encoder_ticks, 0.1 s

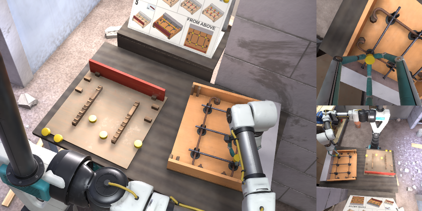R joints 96 91 -86 118 92 -94 22, 435 -525 103, 0 0 -100, 100 8 0, 26, tips 0 -18 199, 18 11 199, -17 10 199. Torso joints 280. Base. Camera -236 -400 1243, 55 16 -82, 37 -93 6
3141,3086,1070,3386,3091,975,2297,26,0,-18,199,18,11,199,-17,10,199,280,0,0,2048

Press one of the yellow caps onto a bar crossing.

3140,3085,1069,3387,3088,976,2299,11,0,-9,197,3,3,194,-2,4,194,280,0,0,2048
